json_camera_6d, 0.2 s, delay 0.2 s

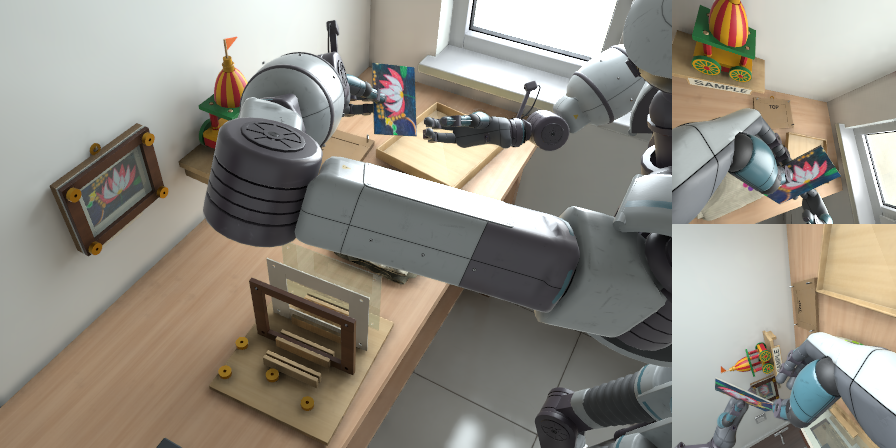R 226 -218 1418, -80 0 -60, -59 13 80, 26, tips 22 35 153, 34 81 155, 9 82 155. L 79 -257 1333, 80 0 59, 59 -10 -80, 0, tips 21 -47 153, 30 -64 154, 6 -67 154. Base. Camera 1112, -1 -71 -71
{"right": {"position": [0.226, -0.218, 1.418], "rotation": [-0.075, -0.992, 0.102, -0.592, 0.127, 0.796], "gripper": 0.026, "thumb": [0.022, 0.035, 0.153], "index": [0.034, 0.081, 0.155], "middle": [0.009, 0.082, 0.155]}, "left": {"position": [0.079, -0.257, 1.333], "rotation": [-0.063, -0.995, 0.083, 0.591, -0.104, -0.800], "gripper": 0.000, "thumb": [0.021, -0.047, 0.153], "index": [0.030, -0.064, 0.154], "middle": [0.006, -0.067, 0.154]}, "base": [0.000, 0.000, 0.000]}

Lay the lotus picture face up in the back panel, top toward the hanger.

{"right": {"position": [0.226, -0.218, 1.417], "rotation": [-0.076, -0.992, 0.101, -0.591, 0.127, 0.797], "gripper": 0.026, "thumb": [0.022, 0.035, 0.153], "index": [0.034, 0.081, 0.155], "middle": [0.009, 0.081, 0.155]}, "left": {"position": [0.079, -0.259, 1.335], "rotation": [-0.074, -0.994, 0.082, 0.597, -0.110, -0.795], "gripper": 0.000, "thumb": [0.024, -0.070, 0.144], "index": [0.029, -0.049, 0.148], "middle": [0.006, -0.061, 0.151]}, "base": [0.000, 0.000, 0.000]}
